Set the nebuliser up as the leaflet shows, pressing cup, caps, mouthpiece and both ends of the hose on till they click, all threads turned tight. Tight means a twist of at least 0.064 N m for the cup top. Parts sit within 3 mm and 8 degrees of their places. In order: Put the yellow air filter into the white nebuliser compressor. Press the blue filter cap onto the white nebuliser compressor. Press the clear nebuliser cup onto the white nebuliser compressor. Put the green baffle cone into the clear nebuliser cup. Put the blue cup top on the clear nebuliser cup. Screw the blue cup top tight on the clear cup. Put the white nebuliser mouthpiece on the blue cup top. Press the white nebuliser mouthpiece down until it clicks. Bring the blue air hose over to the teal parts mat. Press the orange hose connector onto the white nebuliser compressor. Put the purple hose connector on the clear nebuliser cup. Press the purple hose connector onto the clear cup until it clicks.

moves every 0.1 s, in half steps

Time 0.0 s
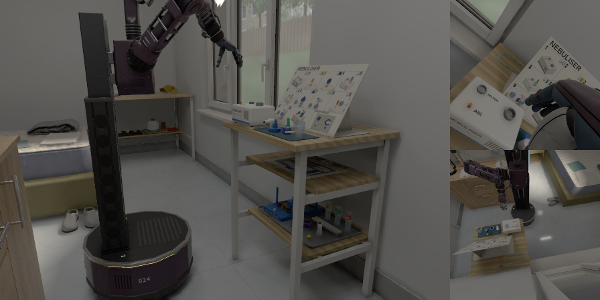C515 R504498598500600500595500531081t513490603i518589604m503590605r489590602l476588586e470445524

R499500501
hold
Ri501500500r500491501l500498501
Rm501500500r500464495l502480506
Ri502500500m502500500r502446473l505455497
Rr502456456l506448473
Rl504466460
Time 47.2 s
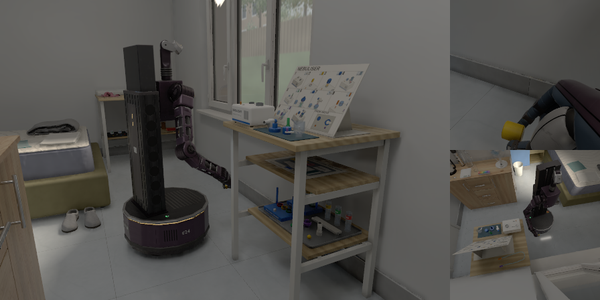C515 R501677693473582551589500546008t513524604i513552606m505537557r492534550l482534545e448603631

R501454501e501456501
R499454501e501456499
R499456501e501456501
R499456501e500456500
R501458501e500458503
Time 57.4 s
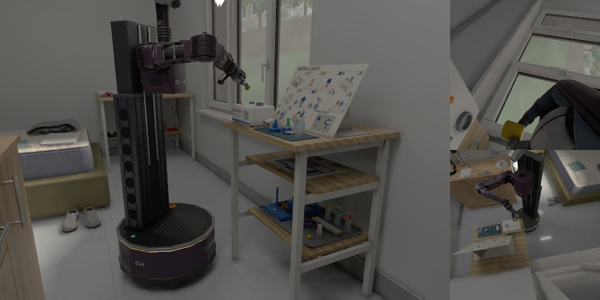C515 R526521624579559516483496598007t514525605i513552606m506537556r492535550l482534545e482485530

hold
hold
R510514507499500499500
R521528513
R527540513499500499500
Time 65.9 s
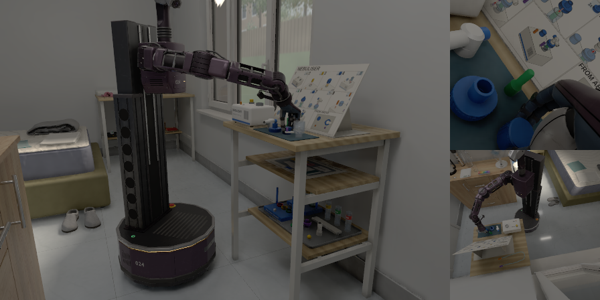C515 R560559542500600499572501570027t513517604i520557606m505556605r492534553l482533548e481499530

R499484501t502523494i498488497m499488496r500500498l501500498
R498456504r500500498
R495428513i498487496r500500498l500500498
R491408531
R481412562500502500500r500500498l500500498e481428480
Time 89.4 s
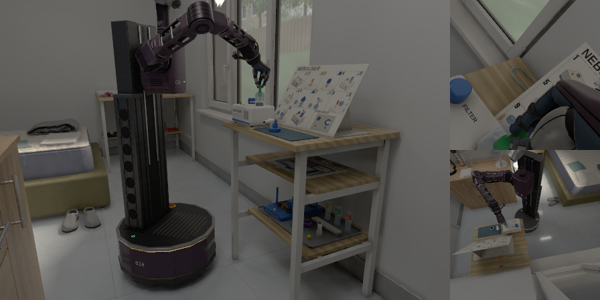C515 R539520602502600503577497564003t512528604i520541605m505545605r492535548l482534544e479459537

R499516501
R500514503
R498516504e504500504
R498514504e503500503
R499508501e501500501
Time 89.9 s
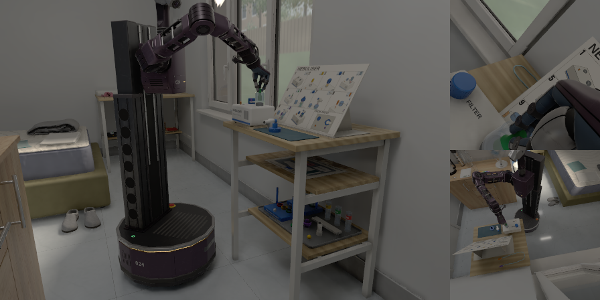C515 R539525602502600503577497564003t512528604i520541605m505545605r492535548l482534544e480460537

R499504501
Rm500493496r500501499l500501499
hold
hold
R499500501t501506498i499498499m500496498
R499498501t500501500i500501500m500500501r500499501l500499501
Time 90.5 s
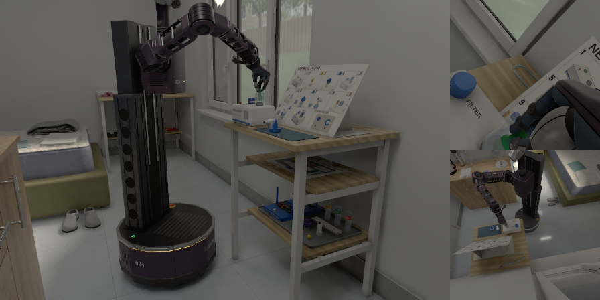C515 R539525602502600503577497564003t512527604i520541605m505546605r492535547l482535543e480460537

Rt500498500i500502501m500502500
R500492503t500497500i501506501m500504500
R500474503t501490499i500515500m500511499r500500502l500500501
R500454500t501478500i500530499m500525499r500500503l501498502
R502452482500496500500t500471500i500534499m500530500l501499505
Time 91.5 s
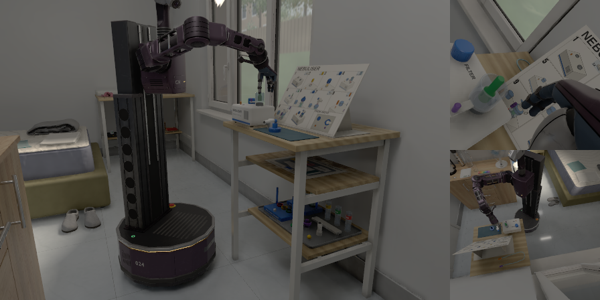C515 R544527582500600502565498576070t512498605i520581605m505580605r492534553l482533549e476472527

R519580407496474498500e494582473
R519580407496474498500r500500502e498582483
R521580406497474500500e500576494
R518574414497476500500e508566506
R513558432497482500500
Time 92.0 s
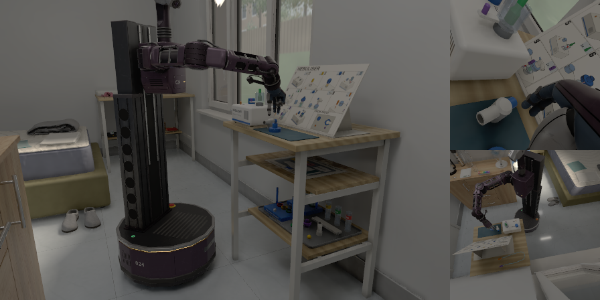C515 R549547559500600501547500588069t512498605i520581605m505580605r492534555l482533550e476491523

R510540455497488500500
R506520478499492499500
hold
hold
hold
R499498501
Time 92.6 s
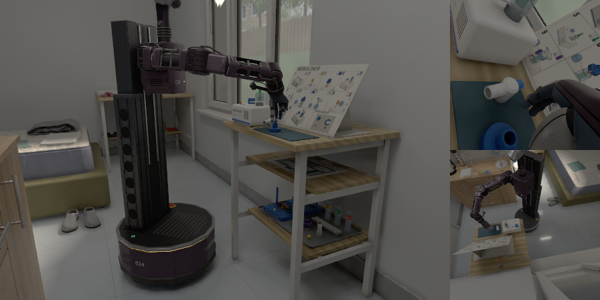C515 R550551554500600500543500590069t512498605i520581605m505580605r492534555l482533550e478496525

hold
R499496501
hold
R499498501
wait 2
R500522503t500504500i500494500m500495500
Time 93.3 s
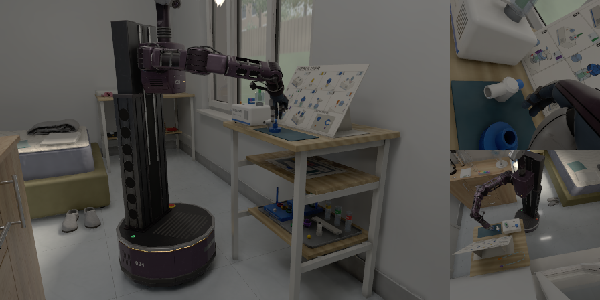C515 R550551554500600500543500590069t512498605i520580605m505580605r492534555l482533550e478496525

R498544504499502501500
R498554504i500494500m500495500
R500546506t500503500i500494500m500495500
R500528503t500503500i500494500m500495500
R500512503t500503500i500494500m500495500
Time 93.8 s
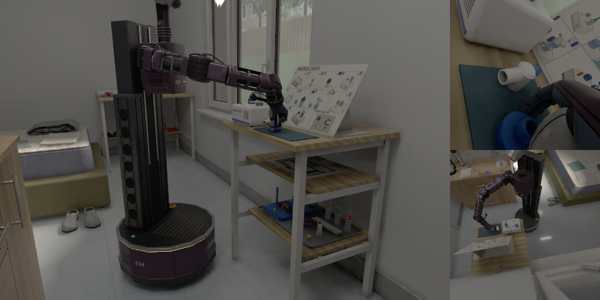C515 R550561554500600500543501590054t512504605i520570605m505572605r492534555l482533550e479502527

Rt500503500i500494500m500495500
Rt500503500i500495500m500495500
Rt500503500i500495500m500495500
Rt500503500i500495500m500495500
Rt500499500i499500500m500495500
Ri500501500m501495500
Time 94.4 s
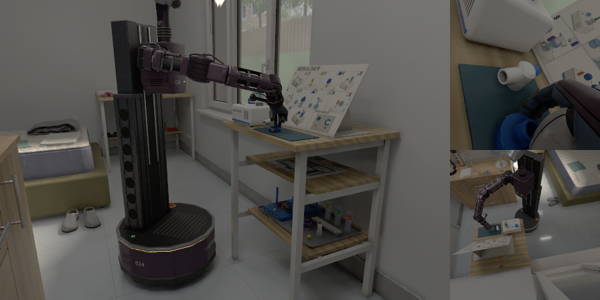C515 R550562554500600500543500590046t512506605i520564605m505564605r492534555l482533550e479502527

Rt500504500i500498500m500499500
Rt501511500i500495500m500498499r500500499l501500499
Rt501516499i499493499m500496498r500500497l501500498
Rm500495498
R498486504t501514498i499492498m500493498l501500498
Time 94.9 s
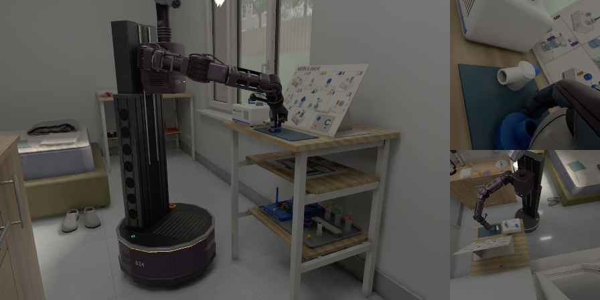C515 R550562554500600500544500590043t513508605i520564605m505564605r492534553l482533548e479502527

R498462504r500500498l500500498e499474493
R498434504r500500498e495460489
R498412504i499492499r500500498l500500498e495446489
R497402511500496500500
R495402521500492500500r500500498l500501498
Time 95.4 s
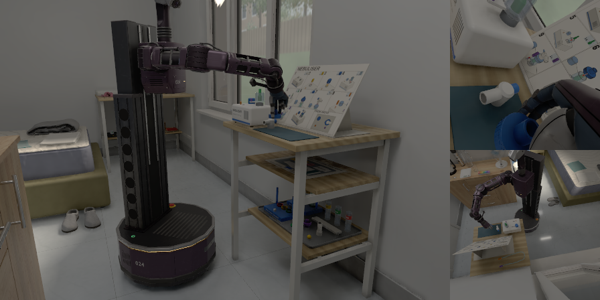C515 R550545555500600500543500590043t513508604i520563605m505563605r492534550l482533545e478492525

R490408545500484500500
R485416569500476500500
R479426591500468500500t500514499r500501498l500501499e518456525
R476440605500462500500
R474450612499458501500
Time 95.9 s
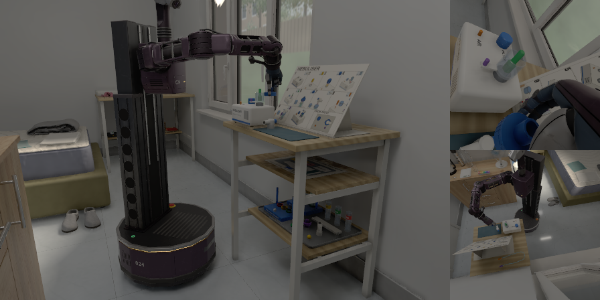C515 R546525573500600499522501598043t512508604i520563605m505563605r492535548l482535543e481482529

R476454617500458500500
R477458613500460500500r499501499
R476460608501462501500e537482562
R479478586501468501500e527484552
R486506555500480500500e520500533
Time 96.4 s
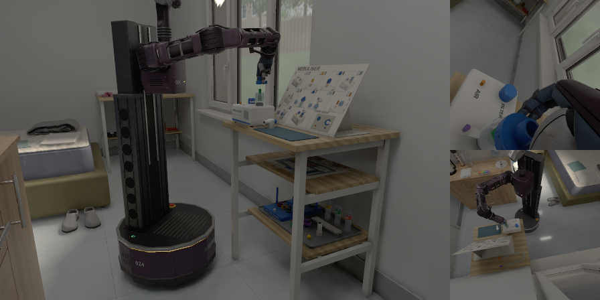C515 R540516597500600499490501600043t512508604i520563605m505563605r491536547l482535543e489477543

R492520527500490500500
R497516511
hold
hold
R499498501
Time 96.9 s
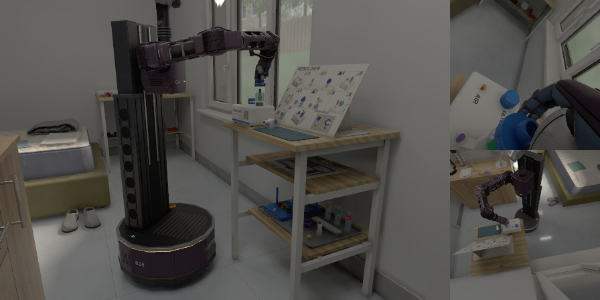C515 R539519603500600499483501599043t512508604i520563605m505563605r491536547l482535543e491479545

R500500500
R500508500503500503500
R499518501506500506500
R497524503
R497524503
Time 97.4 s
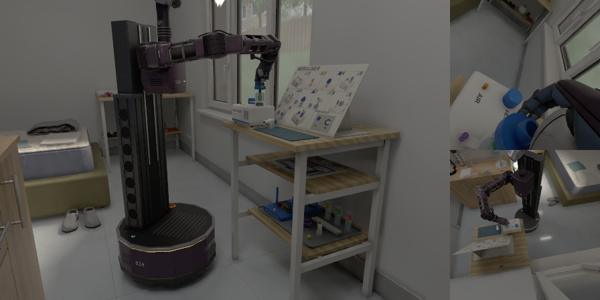C515 R539522602497600502484498599043t512508604i520563605m505563605r491536547l482535543e491482545

R499522501
R499520501
R499520501
R499518501499504501500
R499510501499526501500e489494480
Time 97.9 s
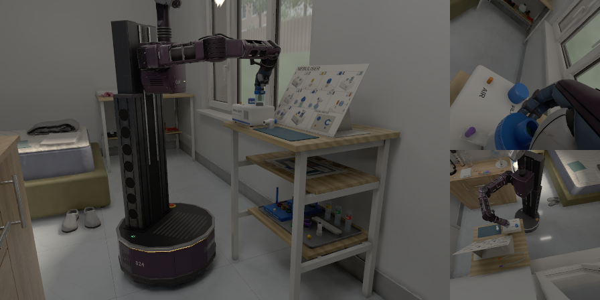C515 R539527602497600502486498599043t512508604i520563605m505563605r491536547l482535543e491485544

R501504501499554499500e476480460
R500502500499578499500t502514499
R501502499500592500500e460442455
R503502500500598500500
R501502501501596499500
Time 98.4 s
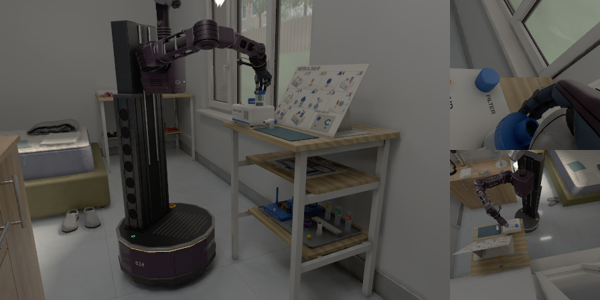C515 R540528602499600502554499584043t513507604i520563605m505563605r491536547l482535543e484473536

R499502501501586499500e476374545
R500502500501572499500
R500502500500566500500e488406575
R497502500500570503500e499460542
R499502499500578500500e511506512
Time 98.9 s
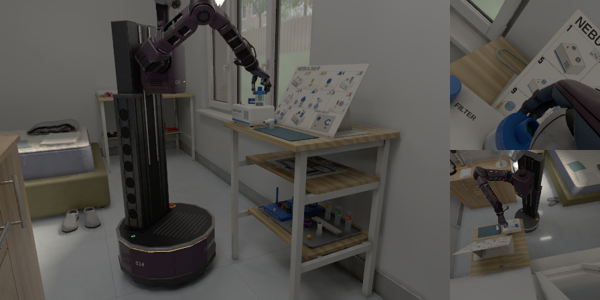C515 R540528602500600503591499541043t512508604i520563605m505564605r491536547l482535543e480450548

R500502500499586499500e524536499
R500502500499592499500e534548509
R500502500500598500500
R500502500500598500500e529502569
R499502501500592500500e523488583
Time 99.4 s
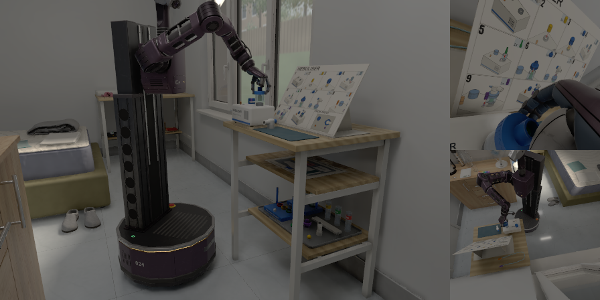C515 R540528601503600502590498457043t513507604i520563605m505563605r491536547l482535543e486456554

R499502501497582500500e525508564
R499502501499560501500
R499502501499532501500
hold
hold
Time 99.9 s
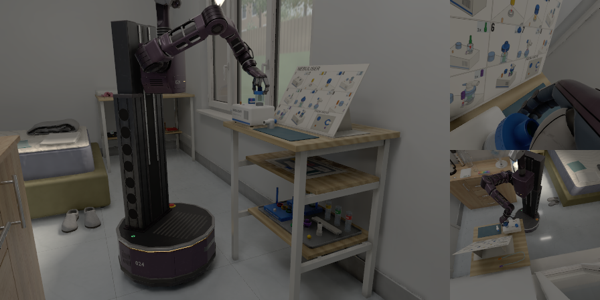C515 R540528601504600501570498428043t512507604i520563605m505563605r491536547l482535543e490457564

R499500501t502511499i500495499m500496499
R500498503500494500500t500504500i500498500m500498500
R500498503500468500500t500499500i500501500m500501500e488484484
R500498503500438500500t500497500i500503500m500503500
R498500504500412500500t501495500i500505500m500505500
R500500503500396500500t501492500i500513500m500512500r500500503l500500501
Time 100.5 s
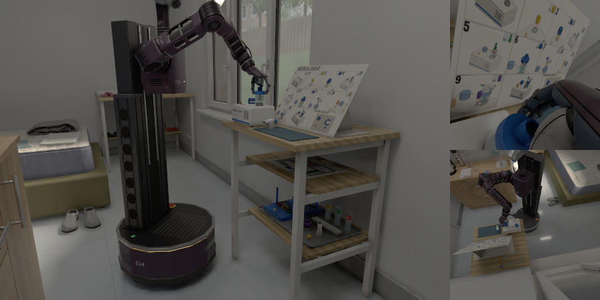C515 R540528601503600501587498451048t512505604i520565605m505566605r491536547l482535543e487455556

R500500503500388500500t500497500i500510500m500510500r500499503l500498505
R500498503500388500500t500501500r500498506
R498498504500398500500m500502500r500500504l500499502e477520444
R498498504500410500500r500500503l501500501
R500498506501418499500r500500502l501500501e497544465
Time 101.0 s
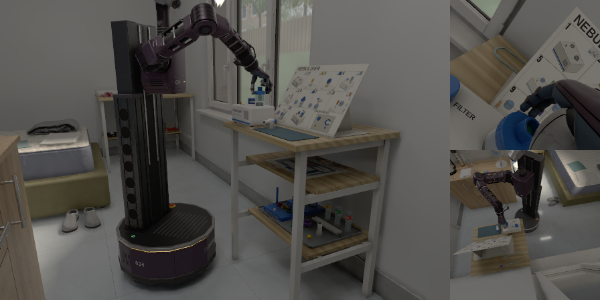C515 R540528602500600503589499545061t512502604i520576605m505576605r491535553l482533547e481460539

R500498506501418499500l501499502e507594455
R500500503500416500500l500500501e517622465
R497502500499408501500r500500501l500500501
R497502503500398500500l500500501
R497500506501396499500e536552546
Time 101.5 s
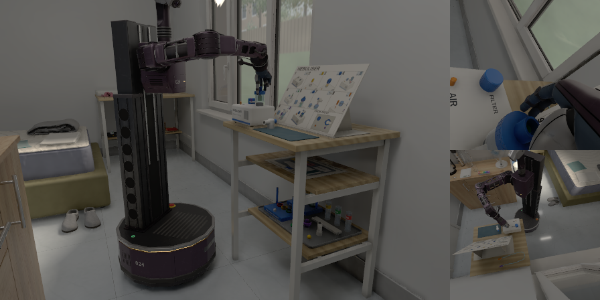C515 R540528602498600502541499591061t512503604i520576605m505576605r491534555l482533549e486484535

R496500504501404499500e535516558
R496498504500430497500
R497498503499466499500
hold
hold
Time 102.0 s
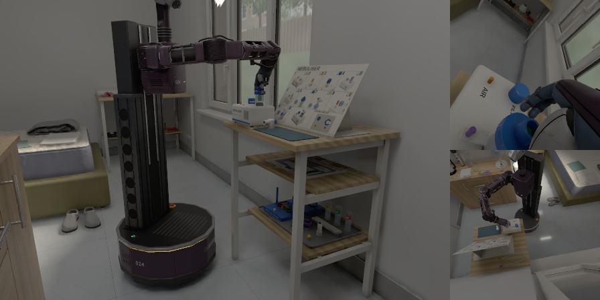C515 R539528602497600502484498599061t512503604i520576605m505576605r491534555l482532550e491486544

hold
hold
hold
R498500504
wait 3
R500500503t500506500i500495500m500495500
R500502503
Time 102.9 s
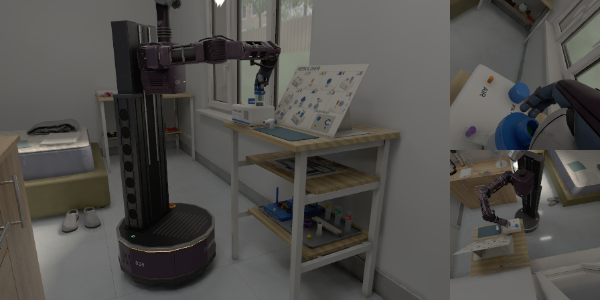C515 R539528602497600501484498599056t512505604i520574605m505574605r491534555l482532550e491486544

Rt500506500i500495500m500495500
Rt500500501i500495500m500495500
R497500503t500499500i500495500m500495500
R497500503500504500500i500495500m500495500
R499500501500526500500t500499500i500495500m500495500e486486477
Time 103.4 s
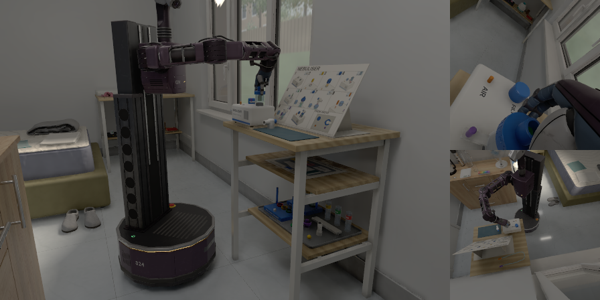C515 R539528603497600502487498599049t512505604i520566605m505566605r491534555l482532550e491487544

R501500501500552500500i500495500m500495500
R501498501500576500500i500495500m500495500
R503498500499590499500i499500500m500495500e463446455
R501498499499598499500t501504500i499498500m500499500
R500498500501598499500t501510500i499496499m500497499r500500499l500501499e470388503
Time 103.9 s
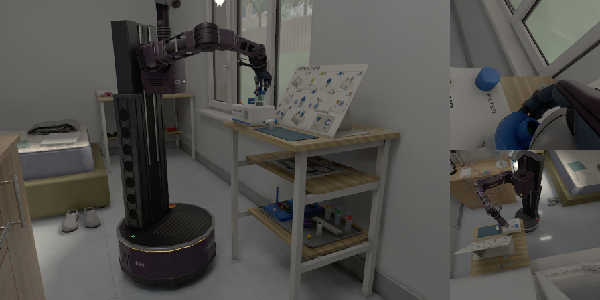C515 R540528602499600502555499584046t512505605i520564605m505563606r491534555l482532550e484475535

R499498501501588499500t501515499i499493499m500495498r500500498l501500498
R499498501501576499500m500494498
R499500501500574500500t501514499i499492499m500492498r500500498l501501498e495438544
R499500501499582501500r500500498l501500498e506476533
R500500500500594500500t503513499i500491498r500500498e519514520
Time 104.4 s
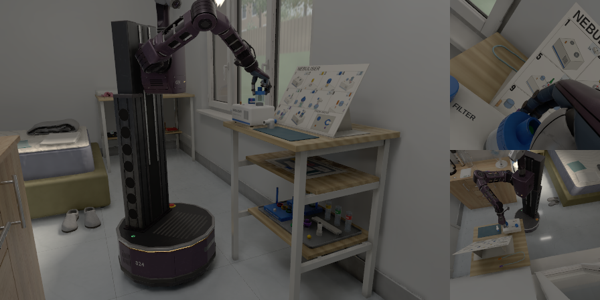C515 R540529602500600503596499528043t511507605i520563605m505563605r492534552l483533547e481455544

R500498500500600497500r500500498l500500498e530528526
R500498500499600499500
R499498501499600499500i499492499r500500498l500500498e530492576
R497498503497598500500e523478591
R497498503497586500500r500501498l500501498
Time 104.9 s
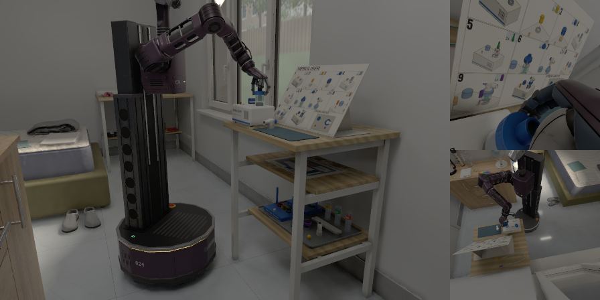C515 R540529601503600502585498447043t512507604i520563605m505562605r492534549l482533544e488456557

R498498504500568500500e521512552
R498498504500540500500
R498498504r500501498l500501499
hold
hold
R498496504t502509500i499495499m500495499
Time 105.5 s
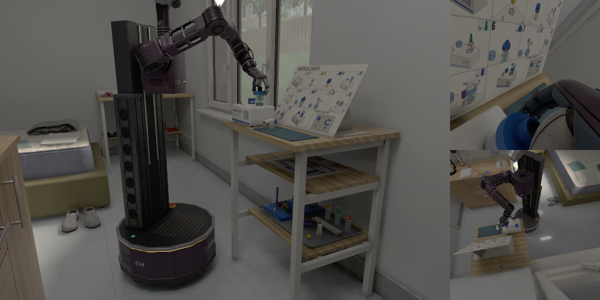C515 R540529601504600501570498428043t512507604i520563605m505562605r492536547l482535542e490458564

R498496504499494501500t500502500i500499500m500499500r500500501
R500496506499472501500t500498500i500502500m500501500e489488486
R500496506500444500500t500496500i500503500m500503500e480478470
R500496506500418500500t501494500i500509500m500509500r500499501l500499501
R500498503500402500500t501493500i500512500m500514499r500500503l501498502
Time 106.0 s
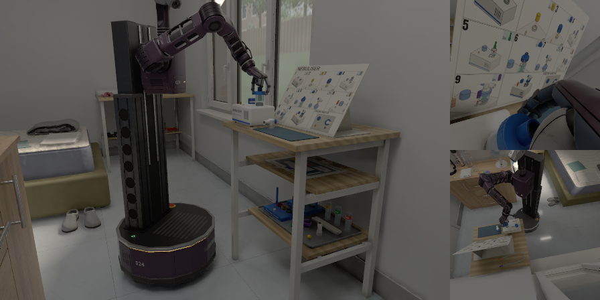C515 R540528602503600502590498456052t512503605i520567606m505567606r492535548l482535543e487455558

R500500503500396500500t501499500i500509500r500500503l500499503
R499500501500396500500t501502500m500505500r500499503l500499503
R498500504500400500500r500500502l500500505
R498498504500408500500m500498500e484522454
R500498503501414499500t500501500r500500502
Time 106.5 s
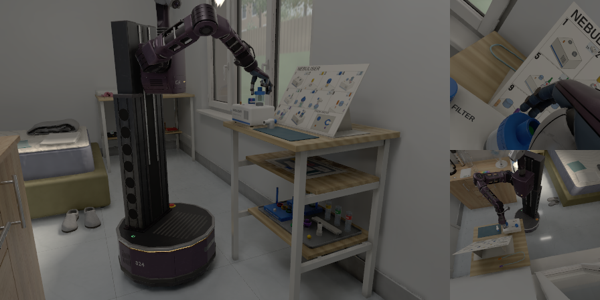C515 R540528602500600503591499541062t513502604i520576606m505577605r492535552l482533548e482460540

R500498503501418499500e498546466
R500500503500418500500l500500501
R498500504500412500500r500500502
R497502503500406500500
R496502504500406500500e532572525
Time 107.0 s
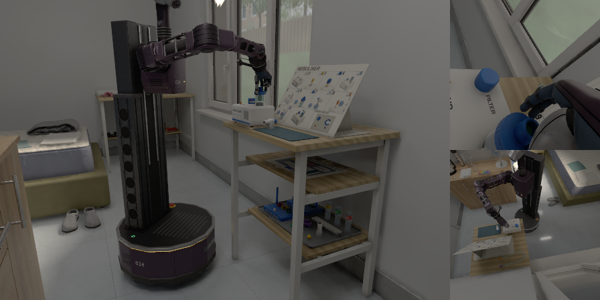C515 R540528602498600503541498591061t513502604i520576606m505576605r492535555l482533550e484478535

R496500504500416500500r500499501
R497498506501444499500
hold
hold
hold
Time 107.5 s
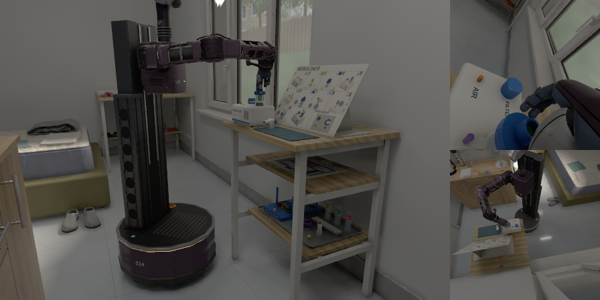C515 R539528602497600503501497600061t513502604i520576606m505576605r492534556l482533550e489485540

hold
R498502504t500505500i500496500m501495500
hold
R499502501t500505500m500495500
R499500501t499500500i500496500m500495500
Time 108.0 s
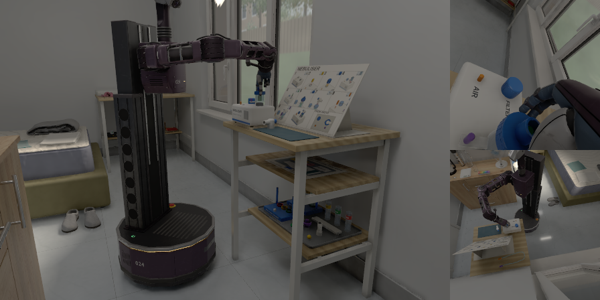C515 R539528602497600503501497600053t513506604i520572606m505571605r492534556l482533550e489485540

Rt500499500i500496500m500495500
R498500504499504499500t500499500i500496500m500495500
R500500503497524500500i500496500m500495500
R500500500499548501500i500495500m500495500e480472473
R500498500500570500500i500495500m500495500
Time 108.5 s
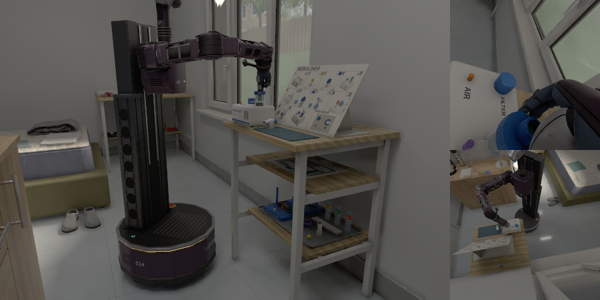C515 R540529602497600502523499597047t513505604i520565606m505564605r492534556l482533550e487483538

R500498500501584499500i500494500m499500500
R500498500501586499500t500501500i500499500m500499500e473412495
R500498500500584500500t500507500i500497499m500497499r500500499
R499498501500580500500t501512500i499495499m500494499r500500498l501500498e488398542
R499498501500578500500t501515499i499493499m500492498r500500497e495432538
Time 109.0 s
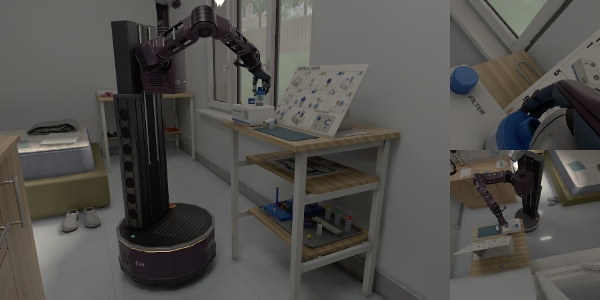C515 R540529602500600503582498558044t512507605i520564605m505564605r492534554l482533549e481462539

R499498501500580500500i499493499
R500500500500584500500t502514499i499491499m500491498r500500498l501500498e512490530
R500498500500590500500r500500498e520508530
R500498500501592499500r500500498l500500498
R499498501499584499500
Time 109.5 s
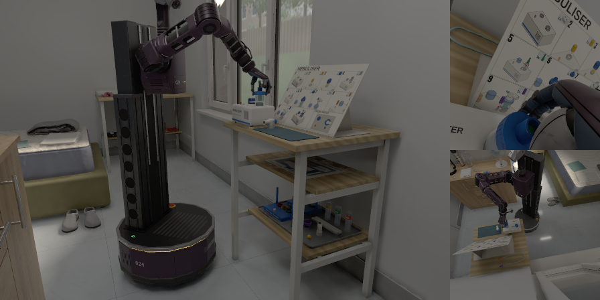C515 R540529601502600503600498495043t512507605i520563606m505563606r492534551l483533547e484458547

R499498501499568499500r500500498l500500498
R497498503500546500500
hold
Rt504515499i499493498r499501498l500501498
R499498501500502500500
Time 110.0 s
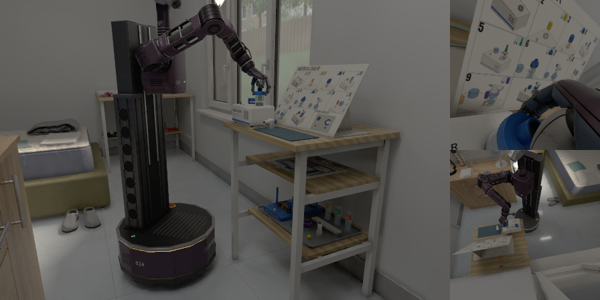C515 R540529601503600502593498462043t511507604i520562606m506563606r492534549l482534544e487458554

hold
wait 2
Rt505515499r500501499l500501500
hold
R497496500
hold
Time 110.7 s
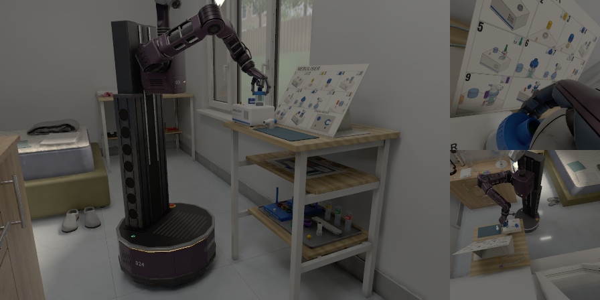C515 R540529601503600502592498462043t512507605i520563605m506563606r491535547l482535543e487458554

hold
R497496503500526500500e506490530
R496498501500552500500e510484554
R497496503499560499500
R496496501497550500500e516512534
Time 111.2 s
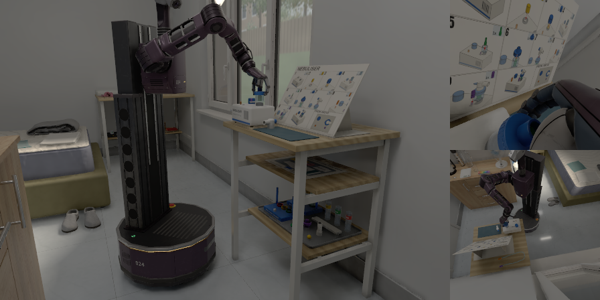C515 R540529601504600501577498436043t510507604i521562605m506564606r491535547l482535543e489456562

R496498498499532501500t506514499m499490497r500501500
R496498498500514500500
Rt509514499i499495499m498489496
hold
Rt510515499
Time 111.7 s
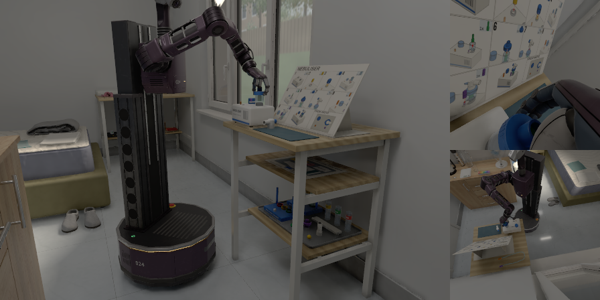C515 R540529601503600501570498429043t510507604i521562605m505564606r492536547l482535543e490458563

R497498500500506500500
R499498501500512500500e500496514
R499498501500518500500e499490523
R499498501500520500500e499488528
R499498501500522500500
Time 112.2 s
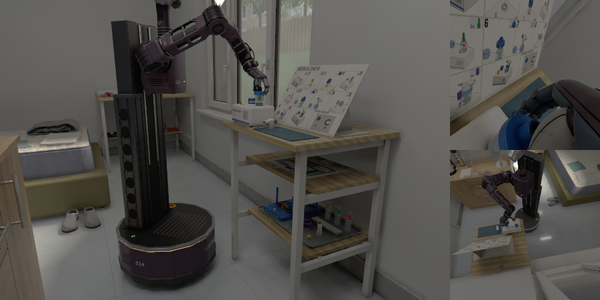C515 R540529601503600501562498422042t515508605i521561605m505564605r492536547l482535543e490457567

R496498501500518500500i497494499e499492523
R494498500500512500500
hold
Rt504514498i499494499
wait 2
R496496501t502507500i499497500m500495499
Rt500500501i499500500m500499500
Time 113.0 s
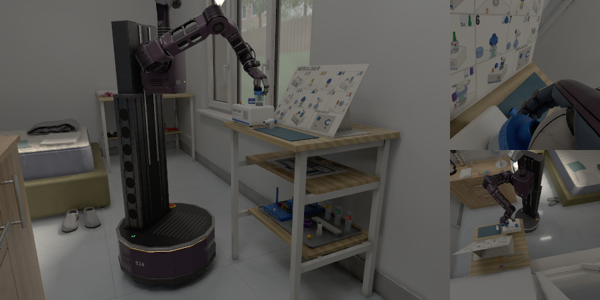C515 R540529601503600500557498418043t515508604i520562605m505564605r492536547l482535543e490456569

R496494501t500498500i500502500m500502500
R496490501t500496500i500504500m500504500
R497472503t500492500i500513500m500512500r500500501l500500501e490480507
R500454500t499494500i500512500r500499504l500500503e482466504
R503440489503498494500t499499500i500508500m500507500r500499503l500499503e476464484
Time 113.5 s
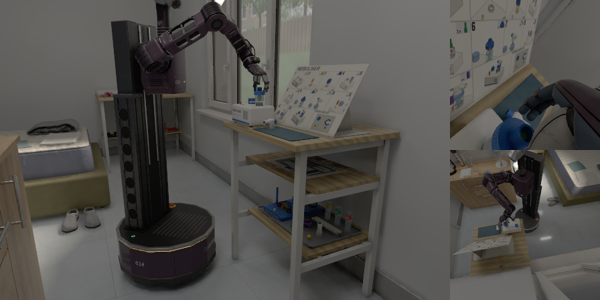C515 R540523601503600500557498418061t514500605i520574606m505574606r492536549l482535544e488452570

R506438469507496490500t499502500r500499505l501497503e471466455
R515460434518490481500r500499504l501498503e458466424
R521486406526486472500t499501500r500499504l500499503e451484387
R523518393532484470500t499501500e456530357
R523542399529484472500e463562359
